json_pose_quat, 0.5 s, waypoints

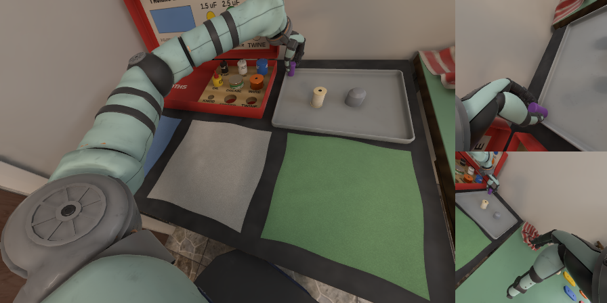R 477 -204 272, 0 0 -100, 96 29 0, 81, tips 13 -10 103, 18 89 104, 3 90 105. L 720 250 37, 0 0 -100, -97 23 0, 17, tips 12 -23 105, 17 -53 106, 3 -52 106. Base. Head 38 42. Camera 227 51 384, 33 46 -83, 58 -79 -20
{"right": {"position": [0.477, -0.204, 0.272], "rotation": [0.001, 0.597, 0.802, 0.000], "gripper": 0.081, "thumb": [0.013, -0.010, 0.103], "index": [0.018, 0.089, 0.104], "middle": [0.003, 0.090, 0.105]}, "left": {"position": [0.720, 0.250, 0.037], "rotation": [0.000, -0.620, 0.785, 0.000], "gripper": 0.017, "thumb": [0.012, -0.023, 0.105], "index": [0.017, -0.053, 0.106], "middle": [0.003, -0.052, 0.106]}, "base": [0.000, 0.000, 0.000], "head": [0.662, 0.734]}

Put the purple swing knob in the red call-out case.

{"right": {"position": [0.477, -0.203, 0.272]}, "left": {"gripper": 0.000, "thumb": [0.014, -0.040, 0.100], "index": [0.017, -0.044, 0.102], "middle": [0.003, -0.049, 0.104]}, "head": [0.664, 0.731]}
